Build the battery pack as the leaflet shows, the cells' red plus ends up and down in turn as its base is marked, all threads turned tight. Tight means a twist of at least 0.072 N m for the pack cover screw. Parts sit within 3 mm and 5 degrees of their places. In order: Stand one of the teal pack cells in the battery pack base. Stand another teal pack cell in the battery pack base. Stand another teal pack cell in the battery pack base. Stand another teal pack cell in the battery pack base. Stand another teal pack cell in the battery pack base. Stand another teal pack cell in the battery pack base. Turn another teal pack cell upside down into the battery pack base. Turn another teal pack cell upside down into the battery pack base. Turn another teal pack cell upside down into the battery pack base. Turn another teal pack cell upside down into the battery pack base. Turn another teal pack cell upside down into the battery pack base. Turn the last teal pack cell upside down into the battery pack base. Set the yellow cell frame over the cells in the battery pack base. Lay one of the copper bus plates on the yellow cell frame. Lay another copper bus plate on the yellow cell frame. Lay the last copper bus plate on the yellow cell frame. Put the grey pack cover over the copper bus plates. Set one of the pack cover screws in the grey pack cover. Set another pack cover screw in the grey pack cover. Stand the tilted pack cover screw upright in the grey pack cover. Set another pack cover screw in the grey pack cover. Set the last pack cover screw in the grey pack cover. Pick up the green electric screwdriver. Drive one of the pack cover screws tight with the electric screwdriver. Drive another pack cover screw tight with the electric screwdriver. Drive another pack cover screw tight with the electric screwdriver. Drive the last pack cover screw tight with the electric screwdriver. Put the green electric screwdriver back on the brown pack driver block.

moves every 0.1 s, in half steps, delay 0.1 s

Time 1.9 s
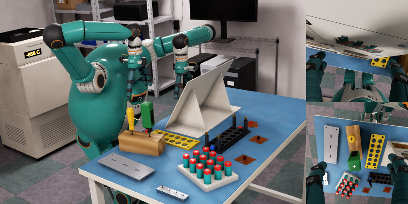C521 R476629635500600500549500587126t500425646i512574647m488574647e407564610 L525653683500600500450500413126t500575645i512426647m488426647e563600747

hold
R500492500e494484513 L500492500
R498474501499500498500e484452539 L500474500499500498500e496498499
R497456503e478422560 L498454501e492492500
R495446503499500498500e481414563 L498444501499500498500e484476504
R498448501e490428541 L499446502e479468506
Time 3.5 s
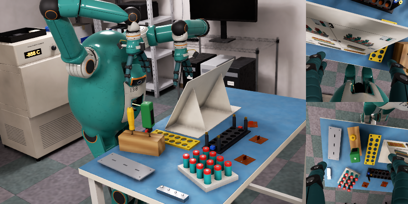C521 R476614635500600500549500587126t500425646i512574647m488574647e405539623 L525637683500600500450500413126t500575645i512426647m488426647e556592750

L501446498e491446504
L500422500e487440502
L498420501e484436504
L498436499e486444504
L500462500
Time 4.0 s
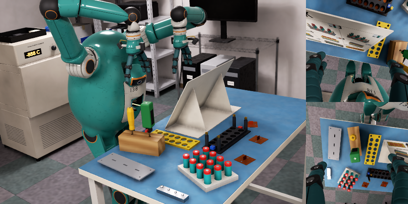C521 R476614635500600500549500587126t500425646i512574647m488574647e405539623 L525619683500600500450500413126t500575645i512426647m488426647e553576750

L500484500
L500494500
hold
hold
B504499500
B516495499
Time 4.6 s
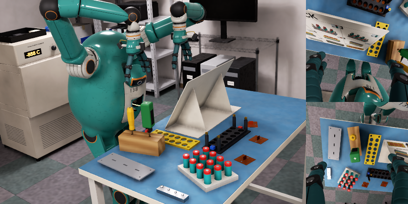C521 R476614635500600500549500587126t500425646i512574647m488574647e405540623 L525617683500600500450500413126t500575645i512426647m488426647e552575750

B531490497
B542487496
B546485496
B542486497
B531490497
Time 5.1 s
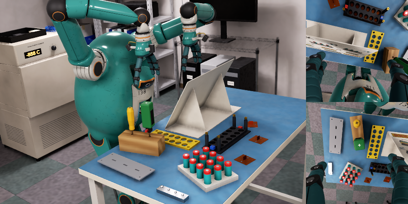C521 R488614622499600500550500587126t500425646i512574647m488574647e415540610 L537618669500600500449500414126t500575645i512426647m488426647e565575736

B514496499
hold
hold
hold
hold
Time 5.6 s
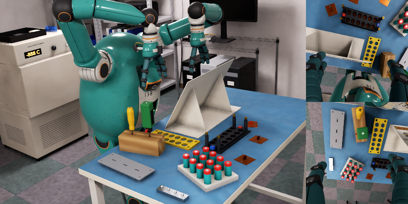C521 R493614616500600500550500587126t500425646i512574647m488574647e421540604 L542617663500600500449500414126t500575645i512426647m488426647e570575730

hold
hold
hold
hold
hold
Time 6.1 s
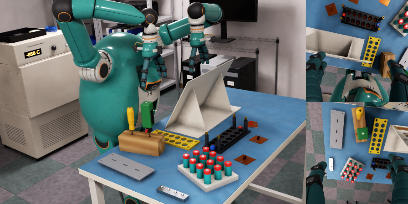C521 R493614616500600500550500587126t500425646i512574647m488574647e421540604 L542617663500600500449500414126t500575645i512426647m488426647e570575730

hold
R501498498
R500496494501500498500
R499494483499502496500
R498490470500504494500
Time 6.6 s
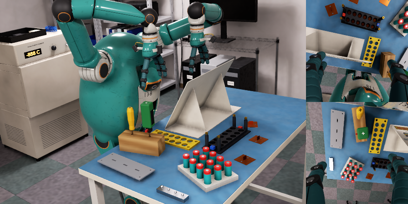C521 R493613615501600500550500586126t500425646i512574647m488574647e420540603 L542617663500600500449500414126t500575645i512426647m488426647e570575730

R497486462501504490500
R498486451501506488500
R495488444501506488500
R492492435501506488500
R491496431501508488500
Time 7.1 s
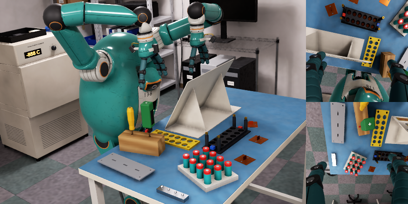C521 R492610602511599501554493584126t500425646i512574647m488574647e410549595 L542617663500600500449500414126t500575645i512426647m488426647e570575730

R490502426502508486500e466562453
R490512426503508488500e470572447
R493524425505506489500e478576448
R496536428507504492500e485580450
R503548434506504493500e496586451
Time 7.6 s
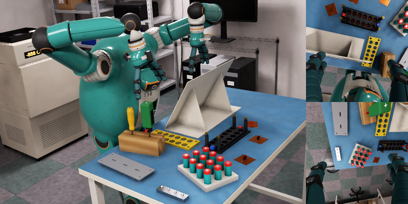C521 R490612584522598504558484580126t500425646i512574647m488574647e404564584 L542617663500600500449500414126t500575645i512426647m488426647e570575730

R511560443507502496500e510592451
R522568452507498498500e525598451
R531574465506494500500e540594455
R541578481505490504500e551588463 Le499498502
R550584494505488506500
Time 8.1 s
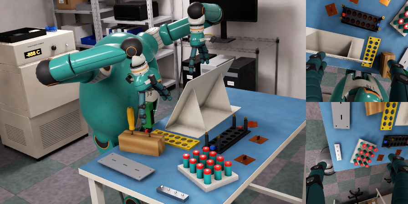C521 R495628569525596512556475579126t500425646i512574647m488574647e408590571 L542617662500600500449500414126t500575645i512426647m488426647e570575730

R558580507502486507500
R564576517500482508500
R569572528495480509500
R570566539493478508500
R569556543493478508500
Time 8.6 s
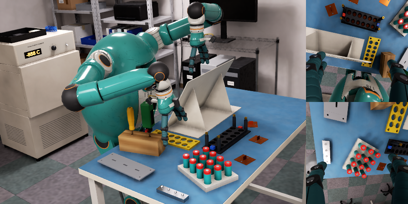C521 R511650572516597517545478587126t500425646i512574647m488574647e429611565 L542617663500600500449500414126t500575645i512426647m488426647e570575730

R565550548491478510500
R561542549490478507500
R555532547488480507500
R549526546488480507500
R542520541488482505500
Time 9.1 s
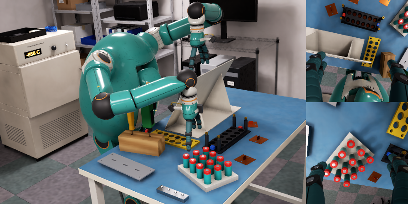C521 R529663586504600509526490596126t500425646i512574647m488574647e457621568 L542617663500600500449500414126t500575645i512426647m488426647e570575730

R535516535489486503500
R528512527491488504500
R521508521493490502500
R513504514496494501500
R506500508
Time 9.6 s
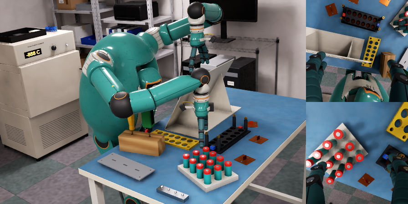C521 R537667593500600501514499599126t500425646i512574647m488574647e466622572 L542617663500600500449500414126t500575645i512426647m488426647e570575730

hold
hold
hold
R503522497500498500500t500507500i500493500m500493500
R507540496t500512500i500488500m500488500
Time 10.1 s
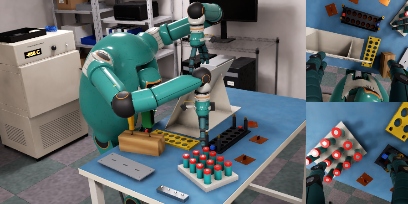C521 R538667594500600500513500599126t500425646i512573647m488573647e467622572 L542617663500600500449500414126t500575645i512426647m488426647e570575730

R505530497500498500500t500511500i500489500m500489500
R502508499t500509499i500490499m500490499
Rt500507500i500489500m500489500
Rt500506500i500489500m500489500
Rt500506500i500488500m500488500
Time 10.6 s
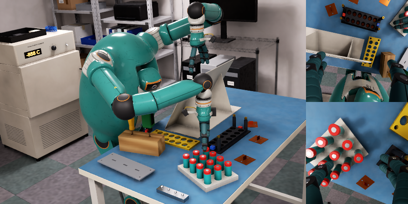C521 R538673593500600500512500599093t500442646i512553647m488553647e467625573 L542617663500600500449500414126t500575645i512426647m488426647e570575730

Rt500507500i500489500m500489500
Rt500507500i500489500m500489500
Rt500508500i500488500m500488500
Rt500509500i500488500m500488500
Rt500509500i500488500m500488500
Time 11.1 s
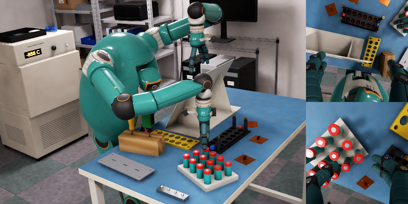C521 R538673593500600500512500599068t500452646i512537647m488537647e467625573 L542617663500600500449500414126t500575645i512426647m488426647e570575730

Rt500509500i500488500m500488500
Rt500511500i500494500m500494500
Rt500512500i500494500m500494500
Rt500512500
Rt500502499i500497499m500497499
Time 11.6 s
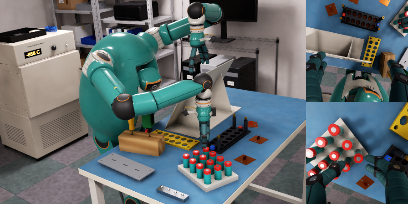C521 R538673593500600500512500599039t500468646i512524647m488524647e467625573 L542617663500600500449500414126t500575645i512426647m488426647e570575730

Rt500506498i500494498m500494498
Rt500502500i500499500m500499500
Rt500508498i500496499m500496499
Rt500512497i500493498m500493498
Rt500499501i500502501m500502501
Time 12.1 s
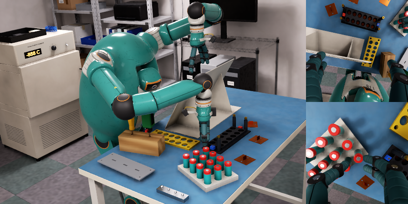C521 R538672593500600500512500599025t500477644i512519646m488519646e467625573 L542617663500600500449500414126t500575645i512426647m488426647e570575730

Rt500497502
hold
hold
Ri500501500m500501500
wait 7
R502514501 L510500515
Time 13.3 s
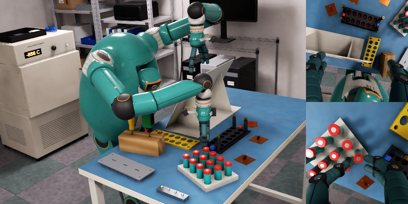C521 R538672593500600500512500599029t500476645i512522647m488522647e467625573 L542617663500600500449500414126t500575645i512426647m488426647e570575730

R504528501 L524500532
R501534502 L541500554
R501532502 L551498569
R501532502 L557498577
R500528500t500504500i500495500m500495500 L558500579
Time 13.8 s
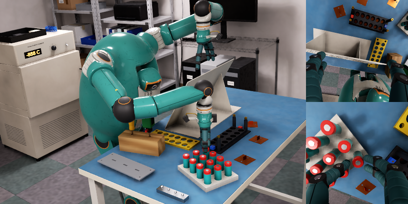C521 R539680594500600500512500599029t500476645i512522647m488522647e467628574 L552617675500600500449500414126t500575645i512426647m488426647e573577742

R498518499t500505500 L558500579
Rt500505500i500495500m500495500 L558498579
R500500500t500505500i500494500m500494500 L558498579e484504585
Rt500501500i500494500m500499500 L558500579e478502581
Rt500502499i500499499m500498499 L559500578
